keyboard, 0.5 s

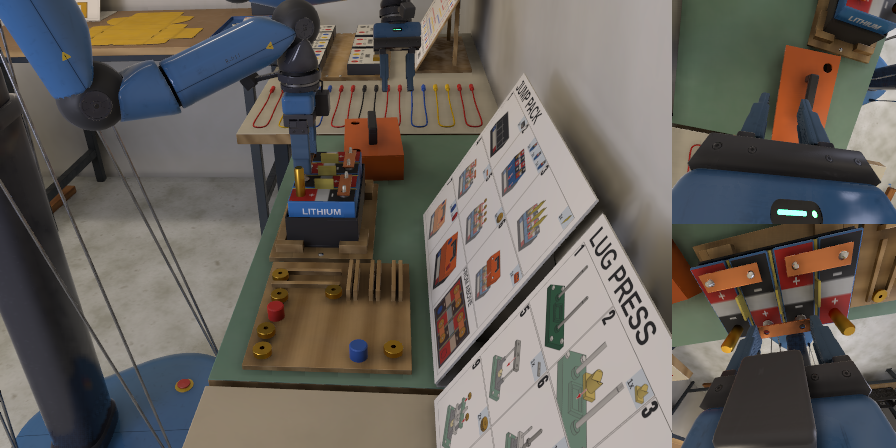R -71 441 979, 0 100 0, -9 0 -100, 71. L 110 410 1247, -1 91 -41, -100 0 3, 40. Base. Camera 570, -2 51 86, 100 4 0

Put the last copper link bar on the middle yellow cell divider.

R> a1 f12 x12
